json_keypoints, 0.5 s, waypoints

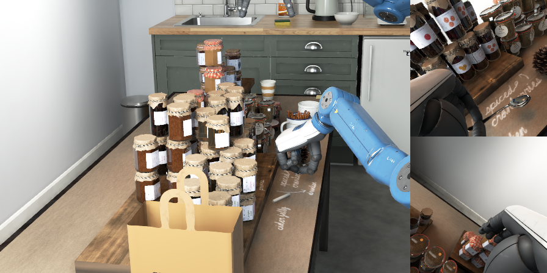R 718 -419 465, 0 0 -100, 100 0 0, 136, tips 21 -15 175, 30 148 177, 6 149 178, -18 150 173, -40 147 146. L 573 -22 50, -1 -16 -99, -97 24 -3, 0, tips 25 -54 154, 26 -75 157, 9 -64 89, -14 -61 80, -32 -59 72. Camera 423 1662 728, 23 -92 -31, -97 -23 -4
{"right": {"points": [718.4, -418.7, 584.9, 639.9, -418.7, 465.1, 796.2, -418.6, 464.7], "thumb": [21.2, -15.5, 175.3], "index": [29.9, 148.4, 177.0], "middle": [5.6, 149.1, 178.0], "ring": [-17.8, 149.7, 172.7], "little": [-39.9, 147.0, 145.9]}, "left": {"points": [574.3, -2.5, 168.6, 563.3, -19.1, 49.8, 582.7, -24.0, 50.4], "thumb": [24.6, -53.9, 153.9], "index": [26.4, -74.8, 157.1], "middle": [9.3, -64.1, 89.3], "ring": [-14.2, -61.2, 79.9], "little": [-31.5, -59.2, 72.4]}}

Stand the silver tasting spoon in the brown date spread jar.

{"right": {"points": [718.3, -418.9, 584.8, 639.9, -419.0, 464.9, 796.2, -418.8, 464.6]}, "left": {"points": [583.0, -56.0, 251.0, 595.7, -55.8, 131.2, 613.5, -64.9, 134.8], "thumb": [24.8, -57.8, 152.1], "index": [27.4, -69.3, 153.6], "middle": [9.3, -63.3, 89.8], "ring": [-14.4, -61.4, 79.7], "little": [-30.5, -59.2, 73.1]}}
